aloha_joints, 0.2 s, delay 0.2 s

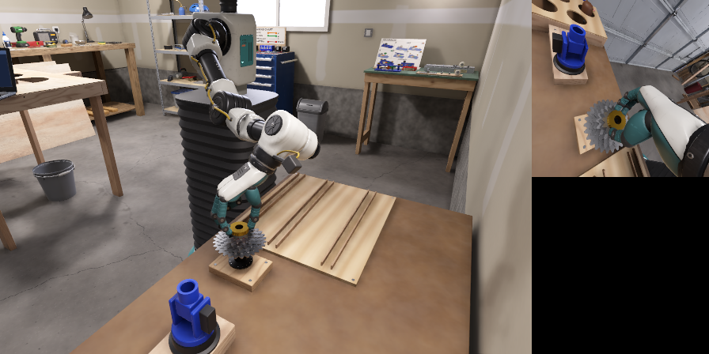R joints 50 29 42 -17 -106 106, 457 -595 906, 1 0 -100, -68 -73 0, 34, tips 16 21 124, 24 70 125, 6 70 125, -10 43 56, -22 42 51. Torso joints 359. Base. Camera 801 -1041 1300, -47 76 -44, 85 52 0
[0.865, 0.502, 0.739, -0.290, -1.844, 1.854, 0.35, 0.016, 0.021, 0.124, 0.024, 0.070, 0.125, 0.006, 0.070, 0.125, -0.010, 0.043, 0.056, -0.022, 0.042, 0.051, 0.359, 0.000, 0.000, 0.000]

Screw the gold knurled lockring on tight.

[0.802, 0.508, 0.844, -0.275, -1.844, 1.773, 0.45, 0.016, 0.015, 0.124, 0.024, 0.076, 0.125, 0.006, 0.076, 0.125, -0.010, 0.043, 0.057, -0.021, 0.041, 0.052, 0.359, 0.000, 0.000, 0.000]
